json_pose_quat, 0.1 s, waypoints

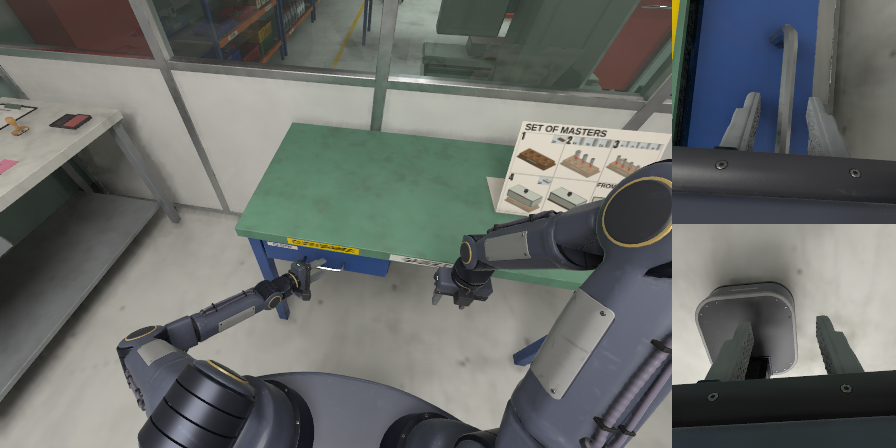R 396 -212 918, 1 0 -100, 0 -100 0, 54. L 549 153 728, 74 -57 -35, -43 -1 -90, 40. Base. Head 10 50. Camera 49 14 1585, 63 11 -77, 17 -98 0
{"right": {"position": [0.396, -0.212, 0.918], "rotation": [0.001, -1.000, 0.002, -0.003], "gripper": 0.054}, "left": {"position": [0.549, 0.153, 0.728], "rotation": [0.182, -0.459, 0.681, -0.541], "gripper": 0.040}, "base": [0.000, 0.000, 0.000], "head": [0.174, 0.873]}

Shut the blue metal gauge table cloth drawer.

{"right": {"position": [0.380, -0.206, 0.914]}, "left": {"position": [0.515, 0.178, 0.743], "rotation": [0.183, -0.457, 0.684, -0.539]}, "head": [0.169, 0.877]}
